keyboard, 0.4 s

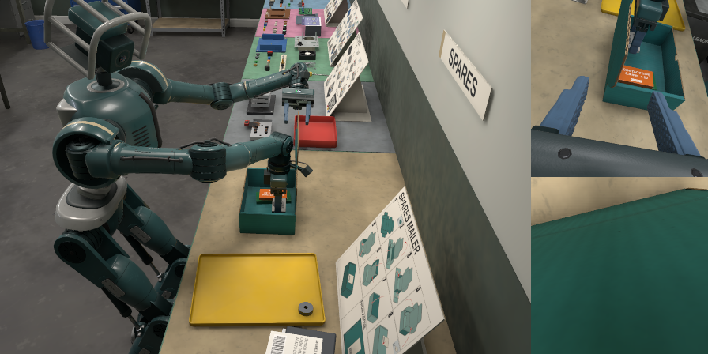R 37 887 1229, -1 100 -1, -5 -1 -100, 69. L 104 741 1511, -8 47 -88, -100 -3 8, 60. Base. Camera 944, 0 54 84, 100 0 0

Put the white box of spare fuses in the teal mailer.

R> f29 z14
